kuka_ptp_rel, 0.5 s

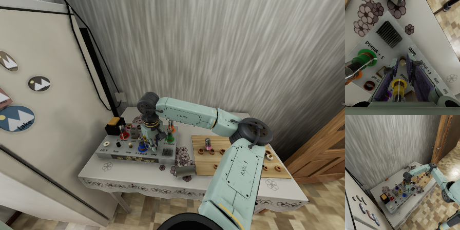R joints 25 94 -77 122 -80 98 -145, 549 238 89, 0 0 -100, -89 45 0, 21. Torso joints 573. Base. Head 20 38. Camera 237 30 565, 74 27 -62, 34 -94 0

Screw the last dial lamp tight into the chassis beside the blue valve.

PTP_REL {A1 0.02, A2 -0.07, A3 0.02, A4 -0.02, A5 0.01, A6 0.01, A7 -0.89}
GRIP(8.0)
